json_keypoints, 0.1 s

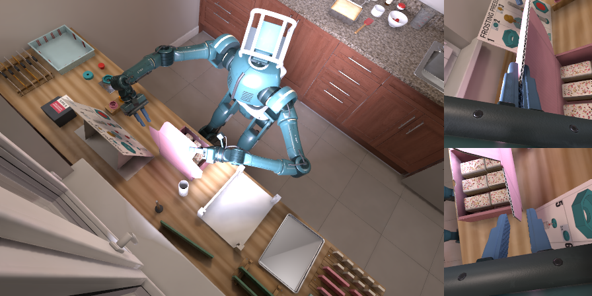R 605 -131 263, -7 60 -80, 99 14 1, 24. L 532 123 291, 49 -81 -33, -66 -9 -75, 2. Base. Camera 887 500 1357, -39 -25 -89, -74 66 14
{"right": {"points": [614.2, -203.3, 358.2, 583.7, -134.3, 262.4, 627.2, -128.1, 263.0]}, "left": {"points": [473.7, 219.4, 330.4, 525.1, 121.6, 282.3, 539.7, 123.6, 298.9]}, "base": [0.0, 0.0, 0.000]}

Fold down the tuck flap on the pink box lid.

{"right": {"points": [614.4, -203.2, 358.1, 583.9, -134.2, 262.3, 627.4, -128.0, 262.9]}, "left": {"points": [465.0, 218.9, 315.8, 523.8, 121.6, 276.1, 534.1, 122.9, 293.2]}, "base": [0.1, 0.1, 0.000]}
